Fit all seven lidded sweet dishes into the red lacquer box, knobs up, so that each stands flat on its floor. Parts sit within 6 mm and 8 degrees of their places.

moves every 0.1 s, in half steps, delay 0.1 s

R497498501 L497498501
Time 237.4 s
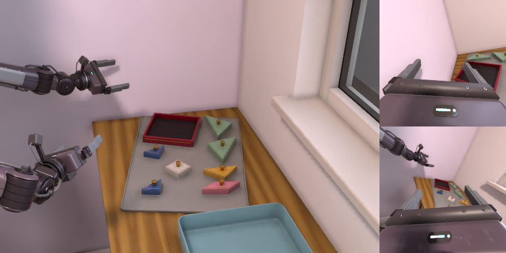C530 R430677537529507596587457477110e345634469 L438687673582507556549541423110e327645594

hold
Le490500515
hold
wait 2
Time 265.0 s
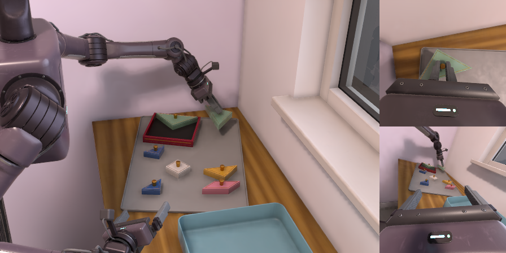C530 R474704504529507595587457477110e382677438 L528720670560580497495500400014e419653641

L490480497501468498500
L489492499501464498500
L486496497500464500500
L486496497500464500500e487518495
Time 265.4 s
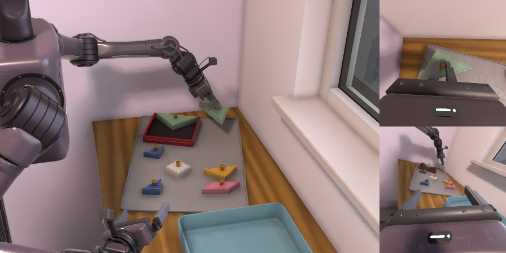C530 R474704504529507595587457477110e382677438 L525717670558580514523500403014e411655643

L488498498500462500500
L486498497500462500500
L486496497501462498500
L485496499501464498500
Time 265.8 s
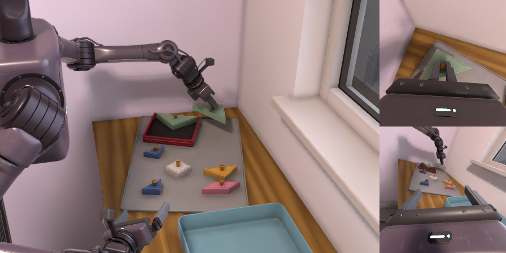C530 R474704504529507595587457477110e382677438 L522717670553580528547500412014e410658642

L483496498500464500500
L483496498500462500500
L484498496500462500500
L484498496500464500500
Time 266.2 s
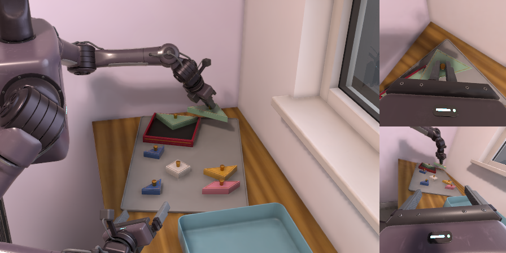C530 R474704504529507595587457477110e382677438 L519717670543580542570500429014e410661641

L484496496500464500500
L482496495500462500500
L482496495500462500500
L482498495502464501500
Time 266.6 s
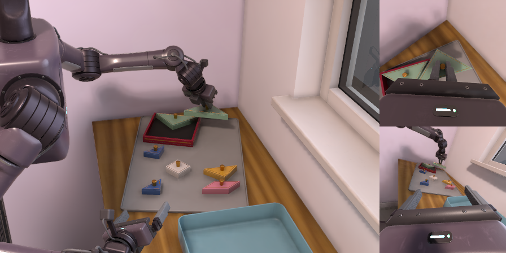C530 R474704504529507595587457477110e382677438 L516716669529580552588500452014e414664637

L482498495502464501500
L482496495500462500500
L482496495500462500500
L481496492500464500500
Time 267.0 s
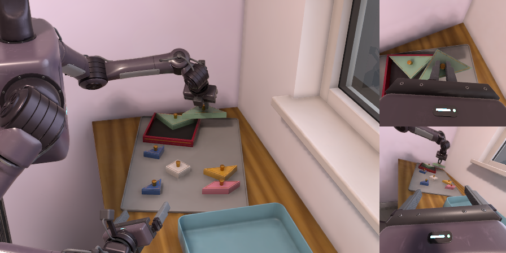C530 R474704504529507595587457477110e382677438 L512717669513580558598500479014e420668631

L481496492501464498500
L481498492501462498500
L483496493500462500500
L483496493502464501500
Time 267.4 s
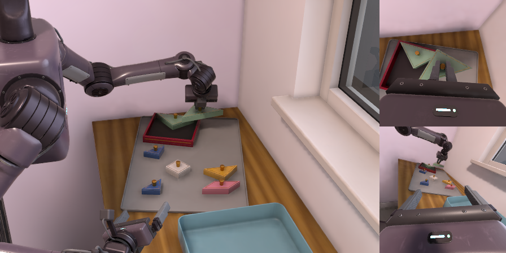C530 R474704504529507595587457477110e382677438 L508717668496580560600500508014e425671625

L481496492502464501500
L480498491500462500500
L482496491500462500500
L482496491500464500500
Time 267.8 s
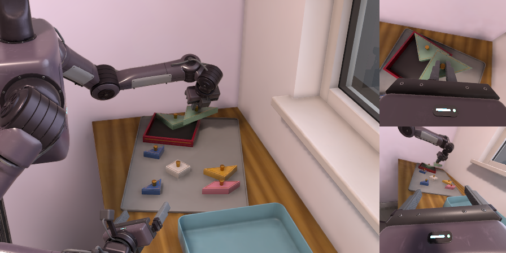C530 R474704504529507595587457477110e382677438 L504717666476580555592500539014e432671620

L482496491500464500500
L482498491500464500500
L482498491503464499500
L482496491503462499500
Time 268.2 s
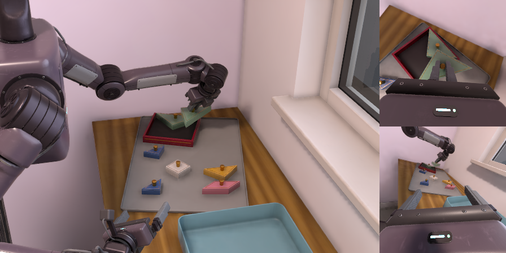C530 R474704504529507595587457477110e382677438 L501717665463580548580500561014e435670618

L483496489500462500500
L483496489500464500500
L485498490500468500500
L487502491500472500500
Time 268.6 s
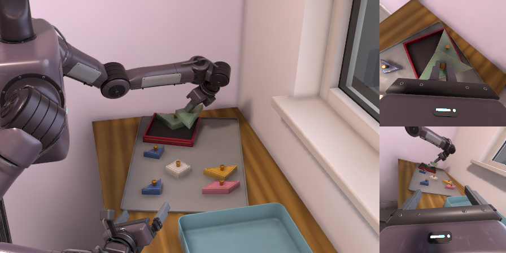C530 R474704504529507595587457477110e382677438 L498717662451580536559500581014e439668617

L498496499500500500500
hold
hold
L496498498
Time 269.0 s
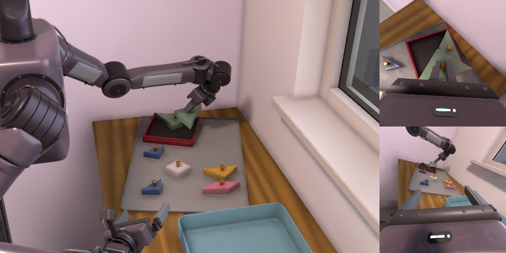C530 R474704504529507595587457477110e382677438 L497717662450580534557500582014e440667616

hold
hold
L496500498
L496506498500496500500
L495516497500492500500
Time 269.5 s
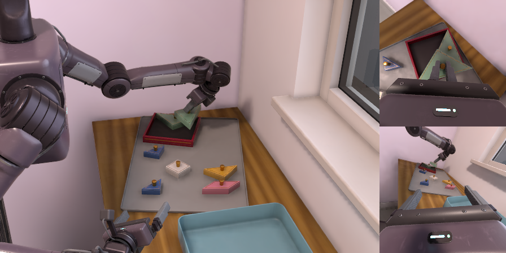C530 R474704504529507595587457477110e382677438 L497718662450580534556500583014e440667616

L493528496500490500500
L491528495500490500500
L495518497501492498500
L496508498
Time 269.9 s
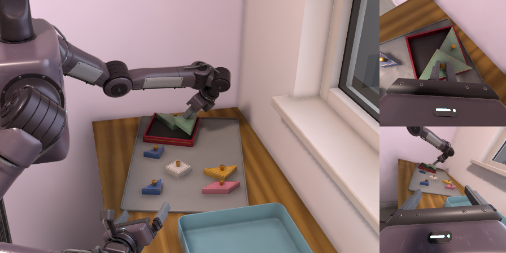C530 R474704504529507595587457477110e382677438 L496724662448580530550500587014e441666616

hold
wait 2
L499498497
L499500497
L497504496
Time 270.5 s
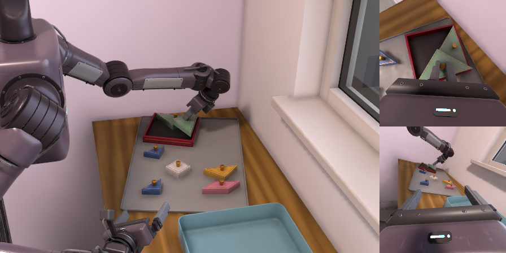C530 R474704504529507595587457477110e382677438 L496724662448580530549500587014e441666616

L496506498
L496508498
L498508499500498500500
L498508499
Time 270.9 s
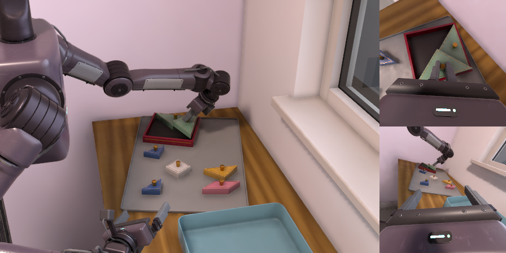C530 R474704504529507595587457477110e382677438 L496726662448580530549500587014e442666616

L500508500
L500508500
L498508499
L498508499
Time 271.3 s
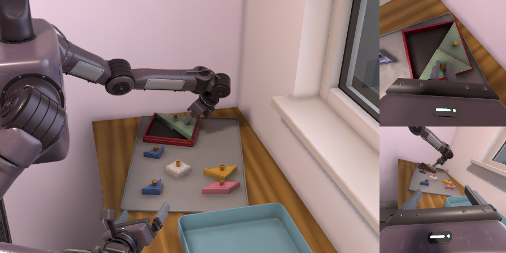C530 R474704504529507595587457477110e382677438 L497729662448580529549500587014e443664615

L498508499
L498504499
hold
hold
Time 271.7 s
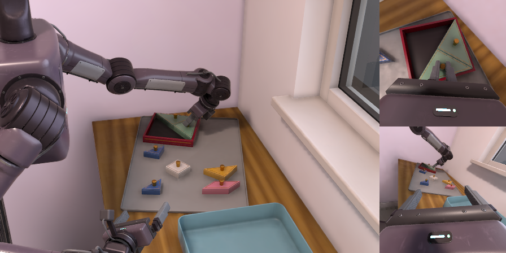C530 R474704504529507595587457477110e382677438 L497731662447580529549500587014e444663615

hold
hold
L496500498500500500519
hold
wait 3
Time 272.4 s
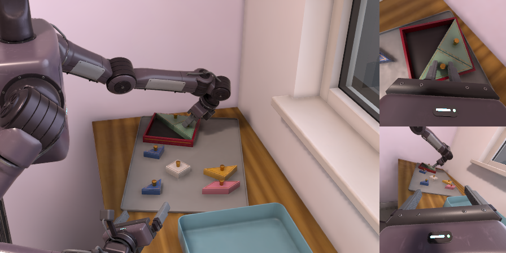C530 R474704504529507595587457477110e382677438 L497731662447580529549500587032e444663615

hold
L498492499
L498484499499500497500
L503472499498502495500
L512458499497506494500
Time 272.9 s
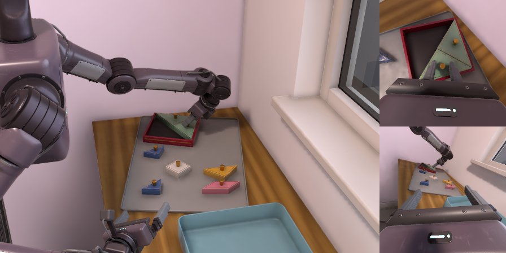C530 R474704504529507595587457477110e382677438 L497729662449581529549500587033e443665615

L525458495495514493500
L535472489493524492500
L536488483494530494500
L533496477497532496500
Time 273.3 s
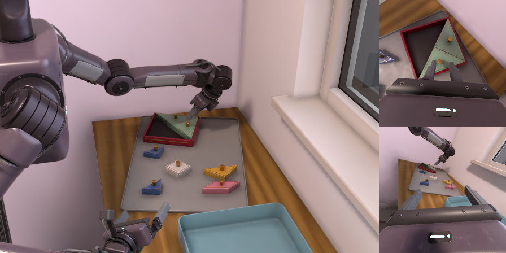C530 R474704504529507595587457477110e382677438 L503722661457585532560500580033e443665615

L528498469499534497500
L523498465500536500500
L519498460500536500500
L516500457500536500500
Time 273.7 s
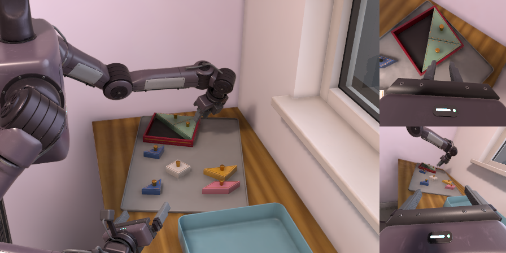C530 R474704504529507595587457477110e382677438 L509722655467585540577500564033e441668613

L517500452502534501500
L517498448502534501500
L514498444502534501500
L513498441502534501500
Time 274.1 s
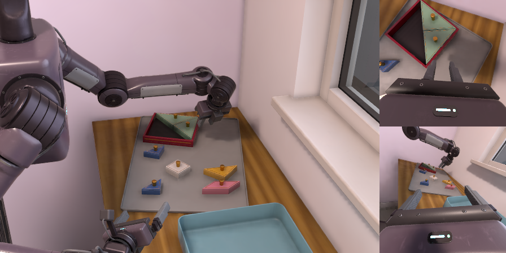C530 R474704504529507595587457477110e382677438 L514722645478585549592500540033e438673610

L513500437502534501500
L514500432502534501500
L514498428503536499500
L514498423503536499500
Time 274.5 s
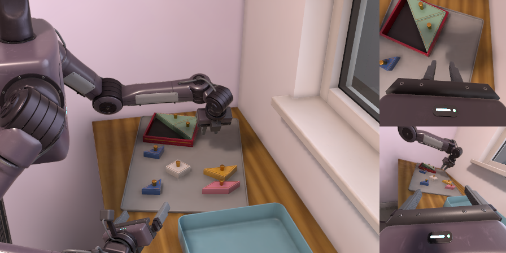C530 R474704504529507595587457477110e382677438 L517722628494583555599500511033e435679606

L515500422502534501500
L515500417500534500500
L518500412500534500500
L519502410503534499500
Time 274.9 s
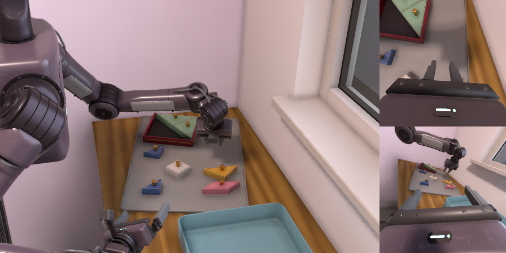C530 R474704504529507595587457477110e382677438 L521722610509583555599500484033e434680602

L518504416503532499500
L513508430500526500500
L508508452497516501500
L502506479498508499500
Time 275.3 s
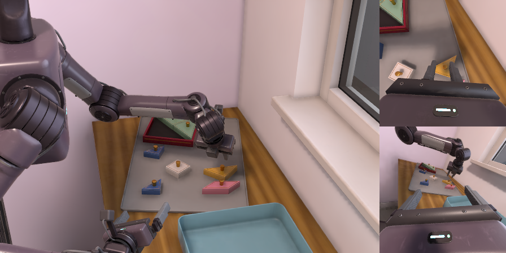C530 R474704504529507595587457477110e382677438 L525724594520582554593500464033e436680600

L500502496
hold
hold
hold
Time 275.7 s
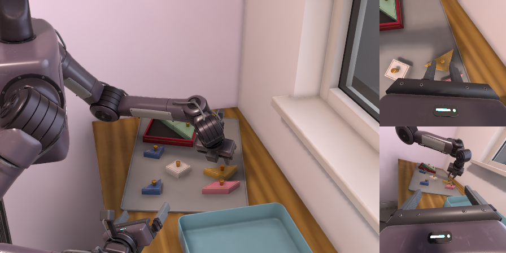C530 R474704504529507595587457477110e382677438 L525725591522582553592500461033e437680600

hold
hold
L495500504
hold
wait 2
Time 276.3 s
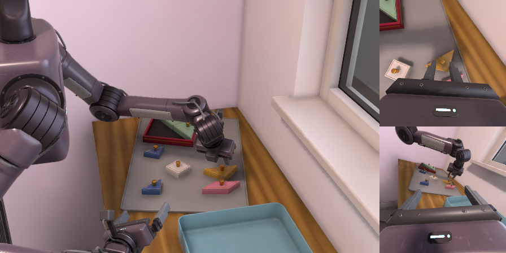C530 R474704504529507595587457477110e382677438 L525725592522582553592500461033e436680600

L500504504
L502512508
L503526515499500502500
L506536519
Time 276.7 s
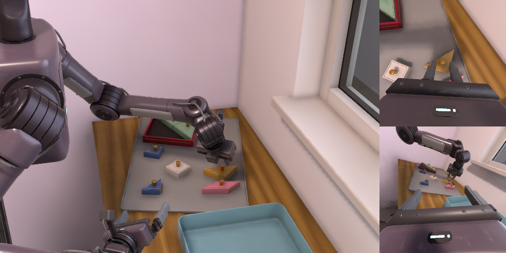C530 R474704504529507595587457477110e382677438 L526727593522582552592500461033e437679601

L504532518
L502518510
L498506504
hold
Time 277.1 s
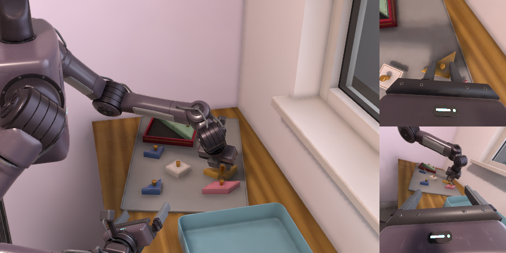C530 R474704504529507595587457477110e382677438 L527733596521583552592501461033e438677603

hold
L499498502500500500467
hold
L497500501
hold
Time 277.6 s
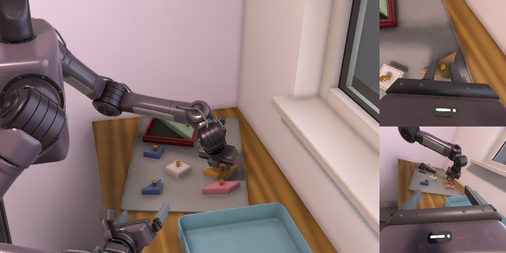C530 R474704504529507595587457477110e382677438 L527733596521583552592501461033e438677603

hold
hold
hold
hold
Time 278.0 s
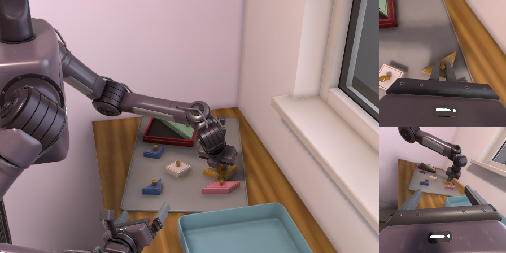C530 R474704504529507595587457477110e382677438 L527733596521583552592501461013e438677603

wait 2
L497486501
L497468501
L496442503498502499500
L489424508500506500500
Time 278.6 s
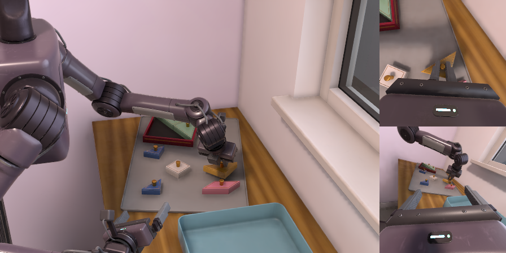C530 R474704504529507595587457477110e382677438 L527729596522583552592501461013e438678603

L472438526500516500500
L456462544501524498500
L442482562501532498500
L436494568500536500500
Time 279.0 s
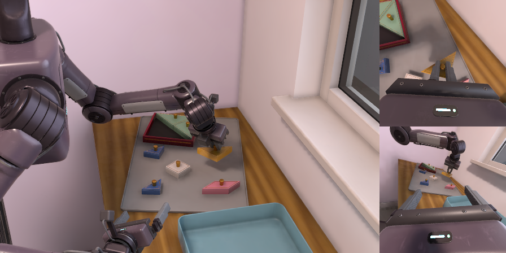C530 R474704504529507595587457477110e382677438 L518717605532582547583499445013e424685606

L434500569502538501500
L435500567502538501500e408484582
L435500567500538500500
L433500566499538502500
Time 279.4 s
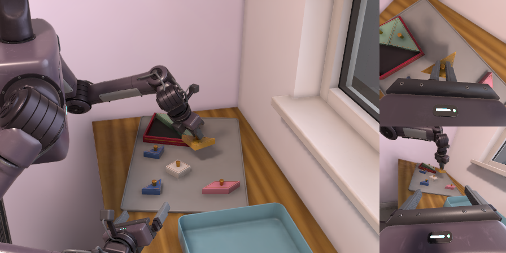C530 R474704504529507595587457477110e382677438 L504717620544582537564500423013e403680625

L431500565499538502500
L432500563498536499500e388400578
L438498560498534499500e402392561
L441496555500534500500e419380550
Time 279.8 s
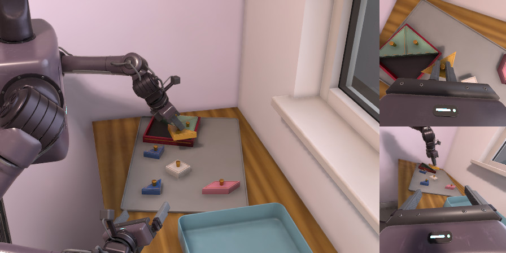C530 R474704504529507595587457477110e382677438 L491717632551583524543500410013e385665640

L453496545501528498500e447376540
L468498530501520498500e479396527
L474498523500514500500e489420517
L478498515500512500500e486464501
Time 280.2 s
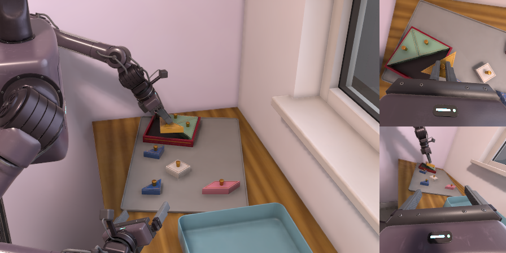C530 R474704504529507595587457477110e382677438 L481717642555582513523500403013e372635649

L475500516500512500500e469500490
L473500522500512500500
L465498531500518500500
L453500541502524501500e446544465
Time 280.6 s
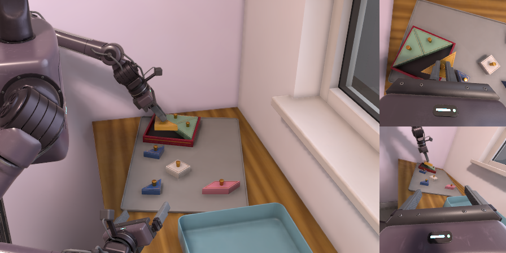C530 R474704504529507595587457477110e382677438 L477717646556582508514500401013e367637647

L459512535502520501500e464530474
L479526518500510500500e490508493
L493530505500504500500e504498502
L498522499
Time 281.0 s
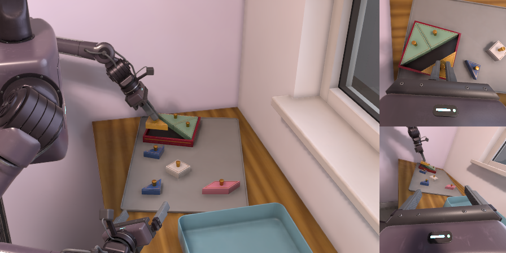C530 R474704504529507595587457477110e382677438 L470721653557582501502500400013e359643642

L499512497
L497506496
L499502497
L499500497
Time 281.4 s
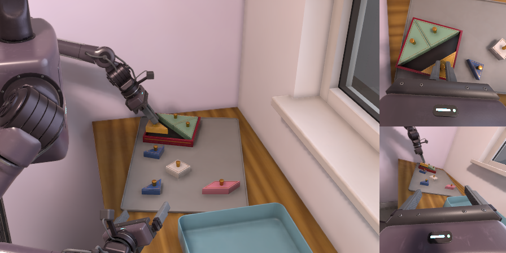C530 R474704504529507595587457477110e383677438 L470724652557582501502500400013e360643643

hold
hold
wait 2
L498496495
hold
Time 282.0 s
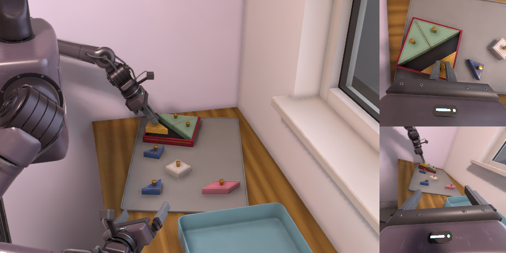C530 R474704504529507595587457477110e382677438 L470724652557582501502500400013e360643643

hold
hold
L499500497
L502504496
L502506496
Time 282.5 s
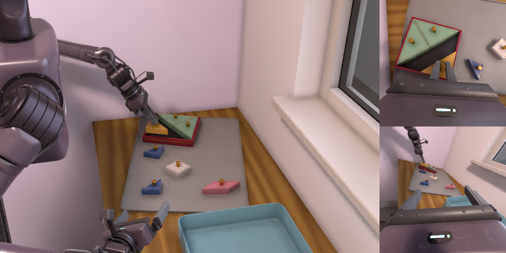C530 R474704504529507595587457477110e382677438 L470725652557582501502500400013e360643643

L501508498
L498508499
L496508498
L497510496
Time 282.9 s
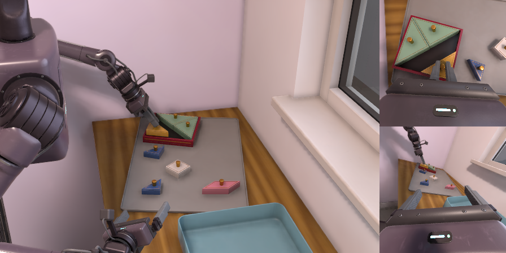C530 R474704504529507595587457477110e382677438 L470727652557582501502500400013e361643643

L497508496
L497508496
L496508495
L496508495
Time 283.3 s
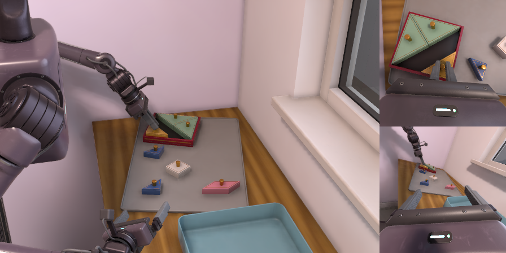C530 R474704504529507595587457477110e382677438 L470729651557582501502500400013e361643643

L495510497
L497508496
hold
hold
